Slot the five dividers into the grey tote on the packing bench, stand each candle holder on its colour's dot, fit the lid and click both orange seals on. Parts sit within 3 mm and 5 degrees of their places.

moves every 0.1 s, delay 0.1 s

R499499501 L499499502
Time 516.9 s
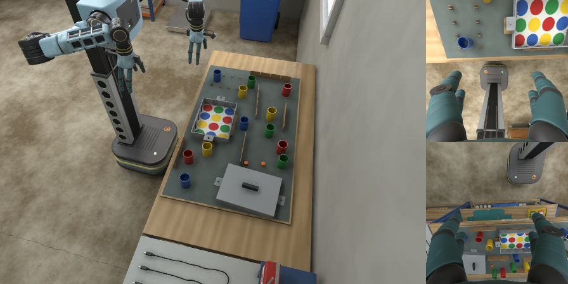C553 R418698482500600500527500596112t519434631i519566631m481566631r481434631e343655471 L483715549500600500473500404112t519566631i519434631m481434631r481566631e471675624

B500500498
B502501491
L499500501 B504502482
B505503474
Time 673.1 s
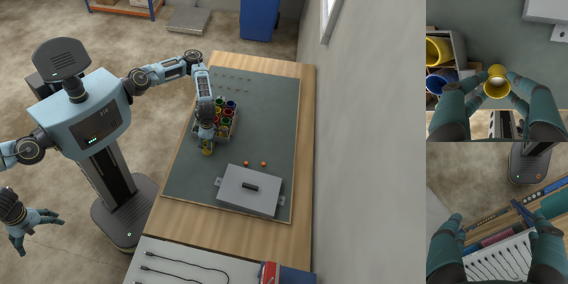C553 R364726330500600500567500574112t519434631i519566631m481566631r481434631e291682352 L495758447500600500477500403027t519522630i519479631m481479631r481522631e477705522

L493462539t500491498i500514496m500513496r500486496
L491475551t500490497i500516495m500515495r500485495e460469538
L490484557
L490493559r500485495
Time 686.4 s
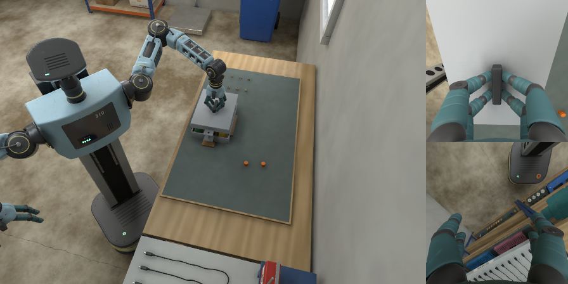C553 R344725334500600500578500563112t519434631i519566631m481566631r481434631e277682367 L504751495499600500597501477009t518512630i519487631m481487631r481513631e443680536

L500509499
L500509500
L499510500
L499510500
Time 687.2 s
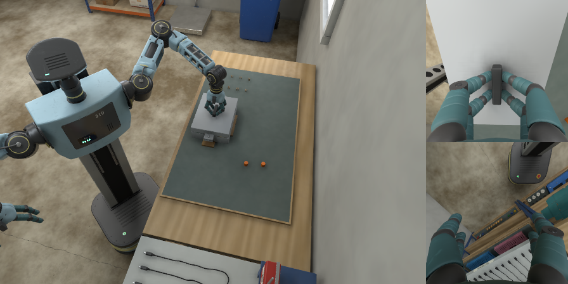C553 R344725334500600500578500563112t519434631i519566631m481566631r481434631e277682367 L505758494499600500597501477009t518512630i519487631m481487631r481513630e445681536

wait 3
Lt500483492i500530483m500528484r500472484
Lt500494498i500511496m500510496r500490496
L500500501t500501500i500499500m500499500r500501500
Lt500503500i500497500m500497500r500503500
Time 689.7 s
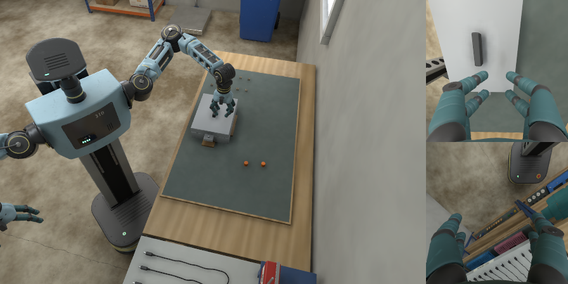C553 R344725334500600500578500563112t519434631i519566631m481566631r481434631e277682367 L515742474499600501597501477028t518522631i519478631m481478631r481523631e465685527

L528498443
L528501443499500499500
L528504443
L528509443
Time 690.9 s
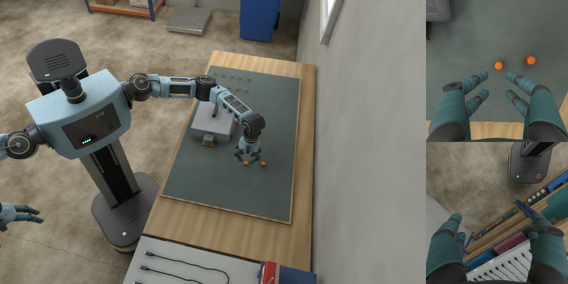C553 R344726333500600500578500563112t519434631i519566631m481566631r481434631e277682367 L539763426498600501597502477028t518522631i519478631m481478631r481523631e493715486

L499508500
hold
hold
hold
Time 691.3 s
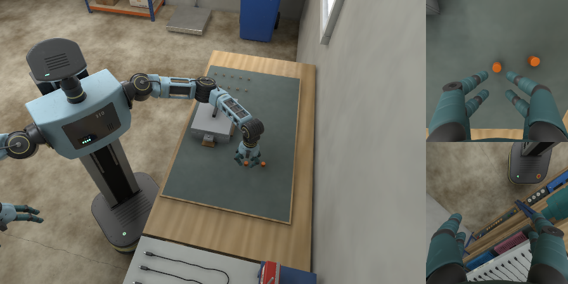C553 R344725334500600500578500563112t519434631i519566631m481566631r481434631e277682367 L539766425500600500597500477028t518522631i519478631m481478631r481523631e492716486

L499508501
L499516501
L499523500
L499523500t500496500i500506499m500505500r500495500
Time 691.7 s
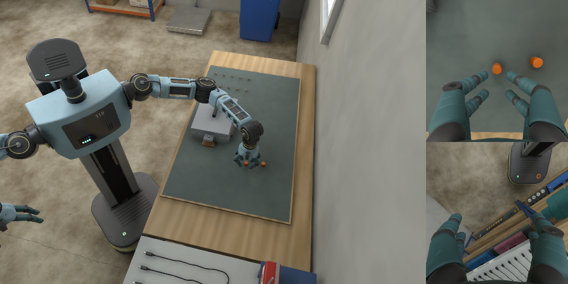C553 R344726334500600500578500563112t519434631i519566631m481566631r481434631e277682367 L539771425500600500597500477028t518522631i519478631m481478631r481523631e492717486

L499518500
L499511501t500496500i500506500m500505500
L499505501t500496500i500505500m500505500r500495500
Lt500496500i500504500m500505500r500495500
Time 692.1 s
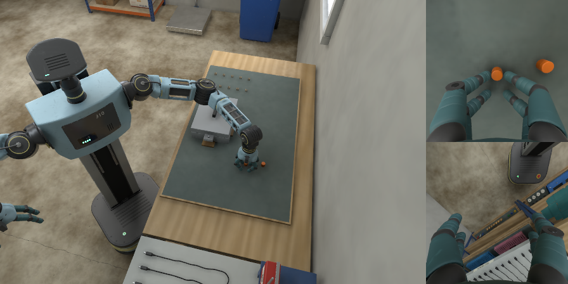C553 R344726334500600500578500563112t519434631i519566631m481566631r481434631e277682367 L539776425500600500597500477018t518518631i519484631m481483631r481518631e492719486

Lt500496500i500505500m500505500r500495500
Lt500501500i500499500m500505500r500495500
Lm500505500r500495500
Li500500499m500505500r500495500
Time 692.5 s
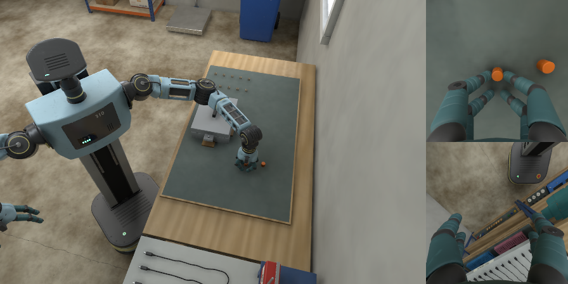C553 R344726334500600500578500563112t519434631i519566631m481566631r481434631e277682367 L539776425500600500597500477017t518517631i519484632m481488631r481513631e492719486

Lm500505500r500495500
Lm500505500r500495500
Lm500504500r500495500
L499498501t500497499i500505499m500504498r500496498
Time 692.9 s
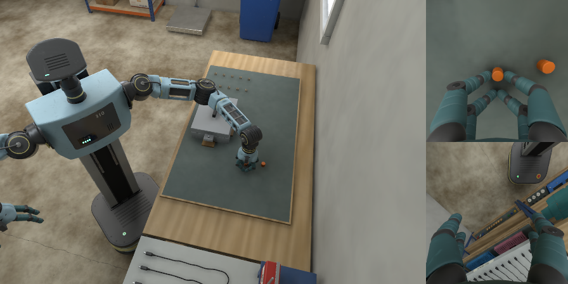C553 R344726334500600500578500563112t519434631i519566631m481566631r481434631e277682367 L539776425500600500597500477018t518518631i519484631m481493631r481508631e492719486

L499490501t500492497i500512496m500511494r500489494
L497479502t500488496i500518493m500517491r500484491
L490464506t500488496m500517491r500484491
L481455512i500517493
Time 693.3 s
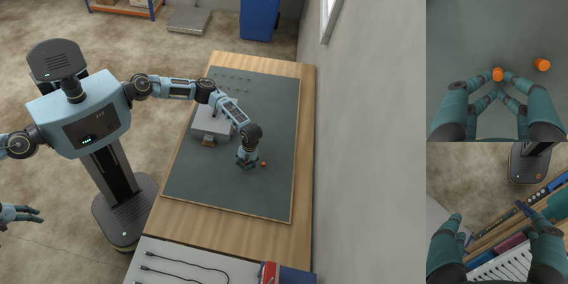C553 R345726333500600500578500563112t519434631i519566631m481566631r481434631e277682367 L538770426500600500597500477013t518516630i519486631m481495630r481506630e492717487

L469456519
L459464525t500490496
L452476530i500517492
L448486533
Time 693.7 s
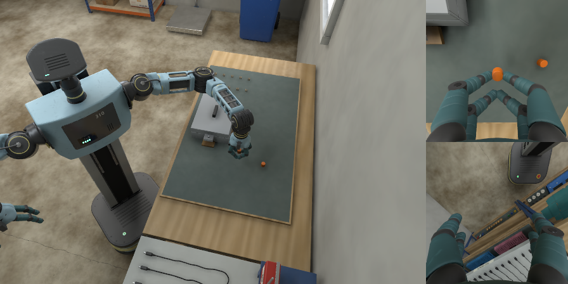C553 R344726334500600500578500563112t519434631i519566631m481566631r481434631e277682367 L528758432501600500597499477013t518515630i519486631m481495630r481506630e490711497

L445493534
L444497534
L445499533
L449500531
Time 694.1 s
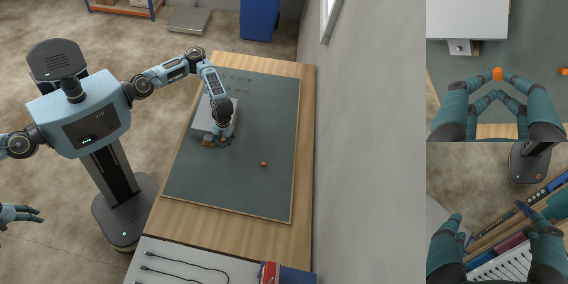C553 R344726334500600500578500563112t519434631i519566631m481566631r481434631e277682367 L507755445501600500597499477013t518515630i519486631m481495630r481506630e479694517

L458500525
L469500518
L482500510
hold
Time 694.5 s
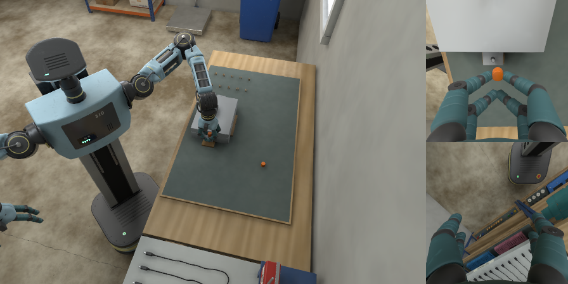C553 R344726334500600500578500563112t519434631i519566631m481566631r481434631e277682367 L495755452501600500597499477013t518515630i519486631m481495630r481506630e470685523

L498500502
hold
hold
hold
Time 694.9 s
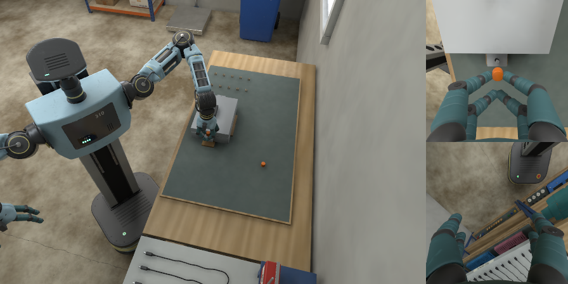C553 R344726334500600500578500563112t519434631i519566631m481566631r481434631e277682367 L495755453500600500597500477013t518515630i519486631m481495630r481506630e470685523

hold
L500506507e497501502
L501513512
L501516512
L501515507
L500514502
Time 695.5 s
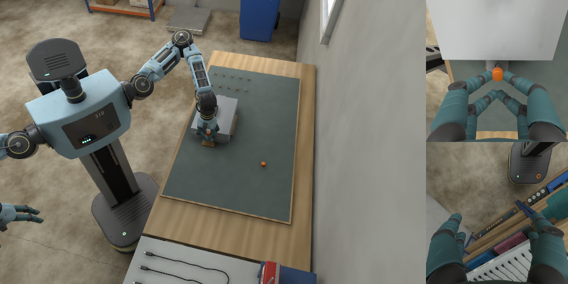C553 R344726334500600500578500563112t519434631i519566631m481566631r481434631e277682367 L495759455500600500597500477013t518515630i519486631m481495630r481506630e469684525

L500513500
L499509500
hold
hold
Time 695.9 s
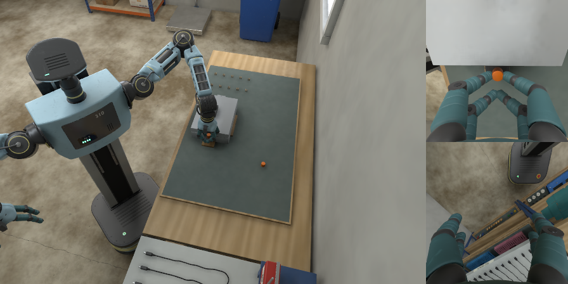C553 R344726333500600500578500563112t519434631i519566631m481566631r481434631e277682367 L495763456500600500597500477013t518515630i519486631m481495630r481506630e469685524

hold
L500502501t500481492i500529483m500528481r500473482
L500503501t500470482i500542466m500540463r500460464
L500506501t500466478i500546459m500543455r500457456
L500508501
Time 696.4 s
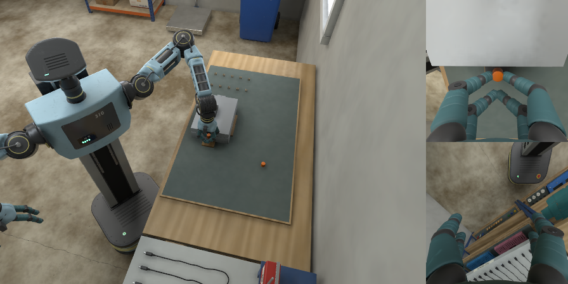C553 R344726333500600500578500563112t519434631i519566631m481566631r481434631e277682367 L495764456500600500597500477011t518515630i519487630m481496630r481505630e470685524

L499510501500500500500
L499512501i500546459
L500510501t500468480
L500511501
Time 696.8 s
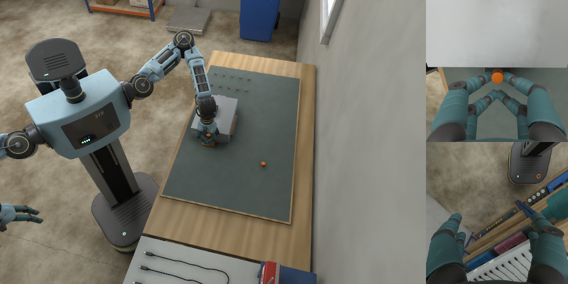C553 R344726333500600500578500563112t519434631i519566631m481566631r481434631e277682367 L495765456501600501597500477010t518514629i519488630m481496630r481505630e470685523

hold
hold
L501505501
L501499501
L500498501
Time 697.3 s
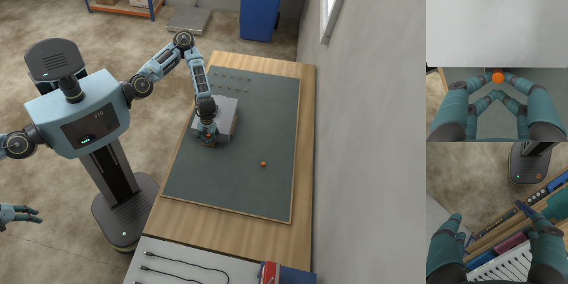C553 R344726333500600500578500563112t519434631i519566631m481566631r481434631e277682367 L495765456501600501597500477010t518514629i519488629m481496630r481505630e471685523

L500498501
hold
hold
hold
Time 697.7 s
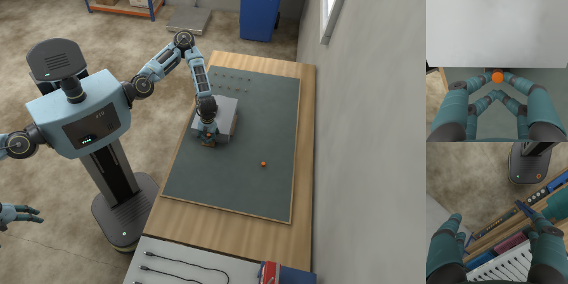C553 R344726334500600500578500563112t519434631i519566631m481566631r481434631e277682367 L495765456500600500597500477010t518514629i519488630m481496630r481505630e470685524

L500497501t501469481i500543463m500541459r500459460
L500496501t501473485i500540470m500538466r500462467
L500496501t501475487i500537474m500535471r500465471
Lt500477489i500535477m500533474r500467475
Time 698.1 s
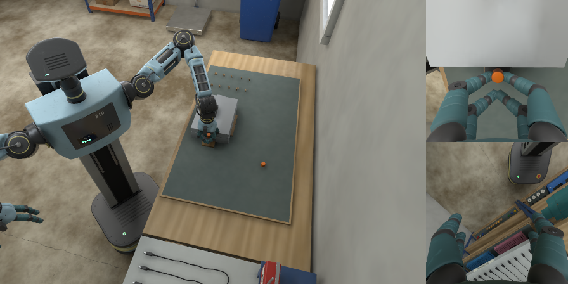C553 R344726333500600500578500563112t519434631i519566631m481566631r481434631e277682367 L495764456500600500597500477010t519514629i519488630m481496630r481505630e470685524

Lt500479490i500533479m500532476r500468477
Li500532480m500530477r500470478
Lt500480491i500531481m500530479r500471479
Li500530482m500529480r500471480
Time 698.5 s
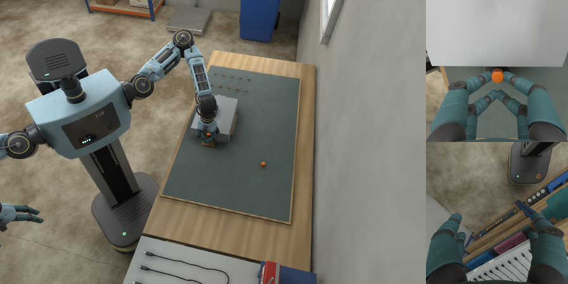C553 R344726334500600500578500563112t519434631i519566631m481566631r481434631e277682367 L495763456500600500597500477011t519514629i519487630m481496630r481505630e470684524

Lt500481491m500528480
Lt500481492r500472481
Li500529483
Lm500528481
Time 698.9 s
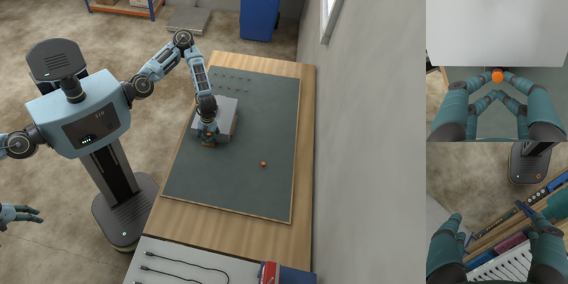C553 R344726334500600500578500563112t519434631i519566631m481566631r481434631e277682367 L495763456500600500597500477011t519515629i519487630m481496630r481505630e470684524

Li501529483
Lt500482492i501529483r500473482
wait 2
L500502501t500484493i501525486m500524484r500476485
L500504501t500489496i501519491m500518490r500482490
Lt500496499i500507498m500506497r500494497
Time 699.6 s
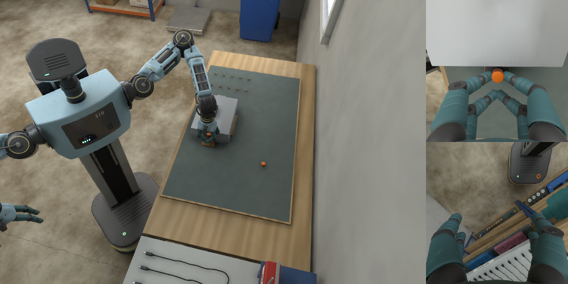C553 R344726334500600500578500563112t519434631i519566631m481566631r481434631e277682367 L495764456500600500597500477012t519515630i519487630m481495630r481505630e470685524

L500500501t500501500i500499500m500499500r500501500
L500493502t500503500i500497500m500497500r500503500
L500486502t500505500i500496500m500496500r500505500
L500483501t500507500i500494500m500487500r500512500
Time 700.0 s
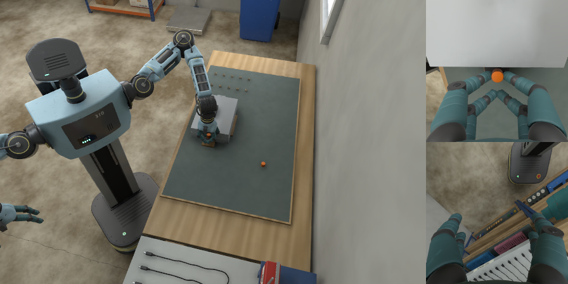C553 R344726333500600500578500563112t519434631i519566631m481566631r481434631e277682367 L496763456500600500597500477017t519517630i519484631m481493631r481508630e469684524

L500485501t500505500
L499491500t500500501i500497500
Lm500495500r500504500
hold
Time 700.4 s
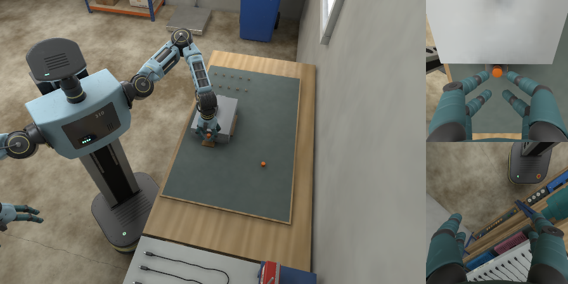C553 R344726334500600500578500563112t519434631i519566631m481566631r481434631e277682367 L496758456500600500597500477027t519522631i519479631m481481631r481519631e468683525

L500499500
Lr500501500
Lt500495500i500504500m500504500r500496500
hold
L500501500t500495500i500504500m500504500
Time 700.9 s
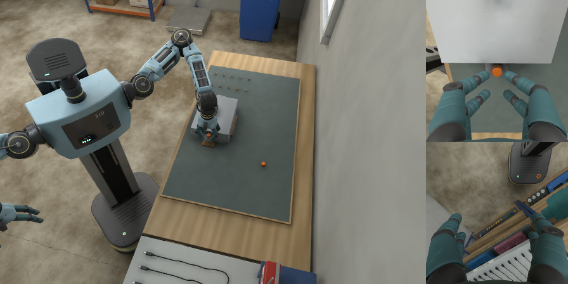C553 R344726334500600500578500563112t519434631i519566631m481566631r481434631e277682367 L496758456500600500597500477021t519518631i519481631m481481631r481518631e468683525

Lt500495500i500504500m500504500r500496500
L499502501t500495500i500504500m500504500r500496500
L499502501t500495500i500504500m500504500
L499503501t500495500i500504500m500504500r500496500
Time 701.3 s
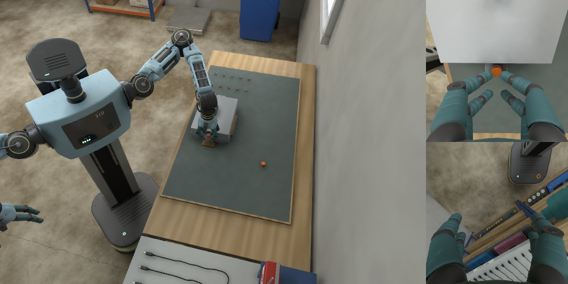C553 R344726334500600500578500563112t519434631i519566631m481566631r481434631e277682367 L496759456500600500597500477009t519511631i519486631m481486631r481513631e468684524

L499508501t500495500i500504500m500504500r500496500
L500514501t500495500i500504500m500504500
L500516500t500496500i500504500m500504500r500496500
L498518501t500501500i500504500m500504500r500496500
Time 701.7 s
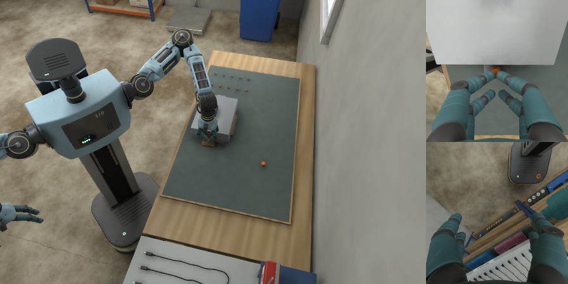C553 R344726333500600500578500563112t519434631i519566631m481566631r481434631e277682367 L496761456501600501597499477002t519507631i519489631m481491631r481509631e469684524

L498518501i500504500m500504500
Li500499500m500504500r500496500
Lt500494498i500509496m500510495r500491496
Lt500481491i500527484m500528482r500472482
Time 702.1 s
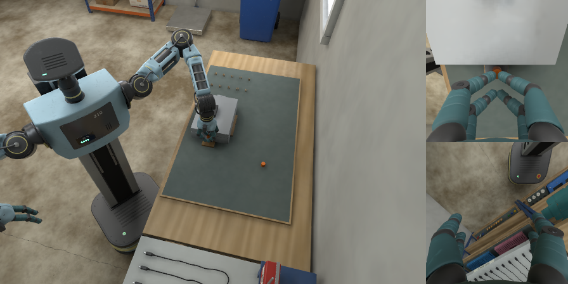C553 R343726333500600500578500563112t519434631i519566631m481566631r481434631e277682367 L496761456502600502597498477002t519509629i519491630m481493631r481507631e470684524

Lt500471481i500541467m500540463r500460464
L500514501t500470480i500542465m500540462r500460462
L500509501t500473483i500538471m500536468r500464469
L500503501t500475485i500537474m500534472r500466472
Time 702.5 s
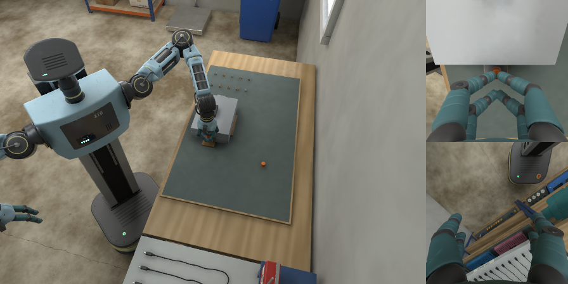C553 R343726334500600500578500563112t519434631i519566631m481566631r481434631e277682367 L496761456502600502597498477001t519508629i519491629m481496630r481505630e470684523

L500497501t500483491i500528483m500525482r500475482
L499493501t500499499i500507496m500503496r500497496
Lt500511502i500491501m500486501r500513501
L499496501t500514503i500488502m500485502r500515502
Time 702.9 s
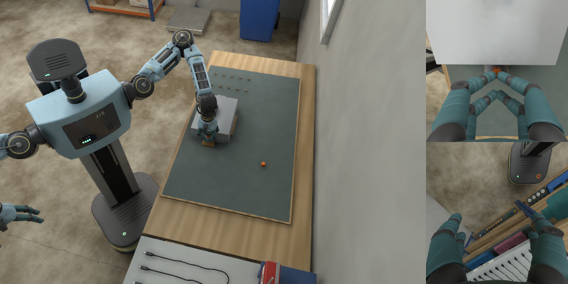C553 R345725334500600500578500563112t519434631i519566631m481566631r481434631e277682367 L496760456500600501597500477000t519507628i519492629m481494629r481506629e469684524

L499504501t500513503
L500511501t500505501
L500512500i500497500
L500510500m500498500
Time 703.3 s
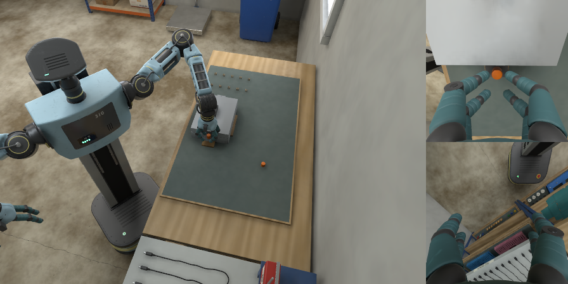C553 R344725334500600500578500563112t519434631i519566631m481566631r481434631e277682367 L496762456500600500597500477025t519521631i519479631m481481631r481520631e469684524

hold
hold
hold
Lt500494500i500505500m500506500r500494500
hold
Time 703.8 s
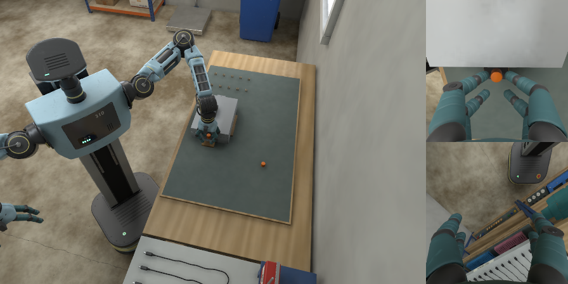C553 R344725334500600500578500563112t519434631i519566631m481566631r481434631e277682367 L496764456500600500597500477025t519521631i519479631m481479631r481520631e470684523

Lt500494500m500506500
Lt500494500i500505500m500506500r500494500
Lt500499500i500500499m500506500r500494500
Lt500500499m500506500r500494500
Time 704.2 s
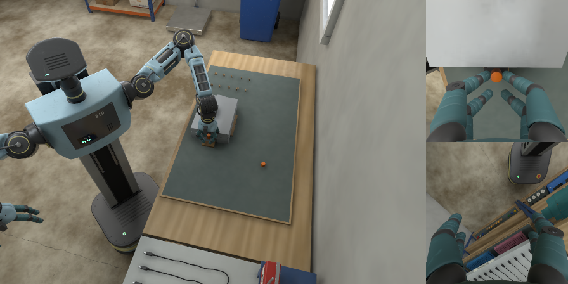C553 R344725334500600500578500563112t519434631i519566631m481566631r481434631e277682367 L496764456500600500597500477016t519515632i519483631m481486631r481514631e470684523

Lm500506500r500494500
Lm500506500r500494500
Lt500494498i500506498m500506497r500494497
Lt500486495i500517494m500516491r500484491
